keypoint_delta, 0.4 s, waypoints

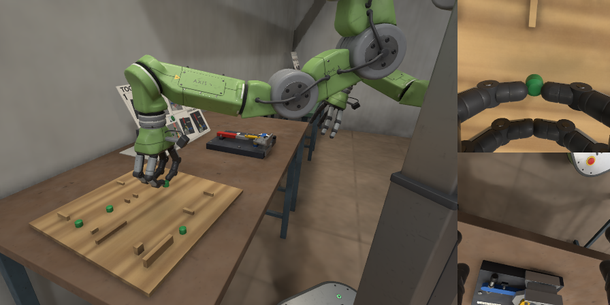R 370 279 929, -34 94 1, -2 0 -100, 126, tips 18 -74 147, 18 74 147, -18 74 147, -18 -74 147. L -171 311 539, 0 100 0, -41 0 -91, 10, tips 19 13 130, 18 -13 130, -18 -6 131, -18 6 131. Base. Camera 391, 0 39 92, 100 -1 0

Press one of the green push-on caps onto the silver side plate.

R500500501500500499500500499 L528485644505500510498500492t500497498i500506497m500506497r500494497 B500500500
